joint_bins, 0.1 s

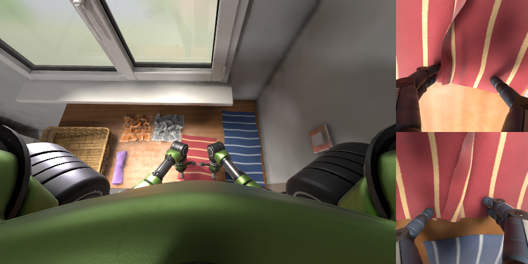R joints -31 -16 85 19 -102 30, 223 -95 16, 4 0 -100, 100 -1 4, 93, tips 0 -61 142, 12 45 147, -12 53 145. L joints -30 -15 84 19 -102 29, 227 98 16, 4 0 -100, -100 0 -4, 96, tips 0 61 142, 12 -49 147, -12 -56 145. Torso joints 780. Base. Head 0 69. Camera 88 0 1009, 36 0 -93, 0 -100 0

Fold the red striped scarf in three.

129 129 127 128 128 127 195 128 135 130 128 128 128 128 128 128 129 129 127 128 127 127 190 128 121 130 128 128 128 128 131 129 128 128 128 128 128 128
